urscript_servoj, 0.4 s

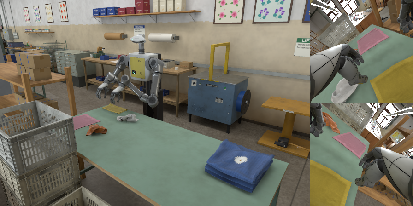R joints 24 30 -48 136 1 -103 61, 509 -127 927, 11 0 -99, 99 1 11, 45, tips 14 20 134, 25 81 135, 6 81 136, -11 81 132. L joints 27 21 -52 132 -4 -108 60, 509 72 926, 10 0 -99, -99 0 -10, 45, tips 14 -20 134, 25 -81 135, 6 -81 135, -11 -81 132. Torso joints 749. Base. Camera 1750 1652 1600, -71 -62 -33, -65 76 -1
servoj([0.4180, 0.5270, -0.8427, 2.3809, 0.0220, -1.8044, 1.0575]) # right
rq_move(145) # right
set_thumb([0.014, 0.020, 0.134]) # right
set_index([0.025, 0.081, 0.135]) # right
set_middle([0.006, 0.081, 0.136]) # right
set_ring([-0.011, 0.081, 0.132]) # right
servoj([0.4632, 0.3724, -0.9057, 2.3009, -0.0658, -1.8790, 1.0529]) # left
rq_move(145) # left
set_thumb([0.014, -0.020, 0.134]) # left
set_index([0.025, -0.081, 0.135]) # left
set_middle([0.006, -0.081, 0.135]) # left
set_ring([-0.011, -0.081, 0.132]) # left
set_torso([0.749])
set_base([0.000, 0.000, 0.0000])

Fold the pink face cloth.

servoj([0.5826, 0.5137, -0.7515, 2.1539, 0.2461, -1.7445, 1.0286]) # right
rq_move(144) # right
set_index([0.025, 0.082, 0.135]) # right
set_middle([0.006, 0.082, 0.135]) # right
servoj([0.5933, 0.3616, -0.7569, 2.0862, 0.1447, -1.8082, 0.9910]) # left
set_thumb([0.013, -0.019, 0.134]) # left
set_middle([0.006, -0.082, 0.135]) # left
set_base([0.000, 0.000, 0.0001])
